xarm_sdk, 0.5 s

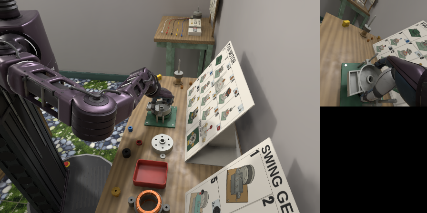R 501 -96 53, 0 1 -100, 88 47 0, 72, tips 12 -3 105, 20 81 105, 5 82 105, -8 36 47, -18 35 42. Base. Camera 364 -726 578, 16 76 -63, 98 -20 0
arm.set_servo_cartesian([500.6, -95.7, 53.1, 179.7, -0.5, 118.1])
arm.set_gripper_position(755)
arm.move_thumb(12.3, -2.8, 104.5)
arm.move_index(20.1, 81.1, 105.3)
arm.move_middle(5.0, 81.5, 105.5)
arm.move_ring(-8.2, 35.6, 46.7)
arm.move_little(-18.5, 35.4, 42.3)
base.move(0.0, 0.0, 0.0)

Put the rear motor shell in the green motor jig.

arm.set_servo_cartesian([500.5, -96.5, 48.4, 179.7, -0.5, 118.0])
arm.set_gripper_position(594)
arm.move_thumb(13.7, 15.4, 105.6)
arm.move_index(18.2, 68.2, 106.3)
arm.move_middle(5.1, 73.5, 105.5)
arm.move_ring(-8.2, 35.7, 46.5)
arm.move_little(-18.2, 35.4, 42.3)
